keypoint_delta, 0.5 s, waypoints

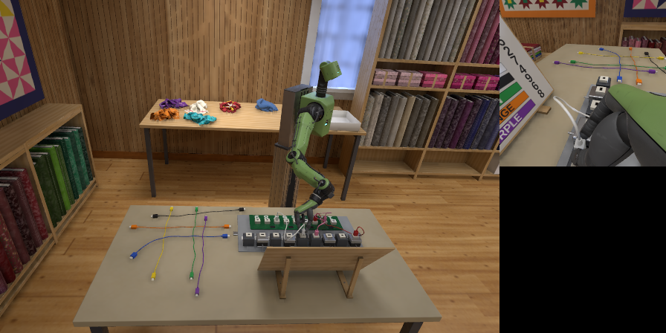R 289 872 1050, 0 83 -56, -100 -3 -5, 2, tips 14 34 124, 16 57 126, 7 45 63, -10 43 56. Base. Camera 1801, 3 47 88, 100 -6 0

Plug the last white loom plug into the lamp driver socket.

R504504506496500500504500500t502517494i503482493m500500500r500500500 B500500500
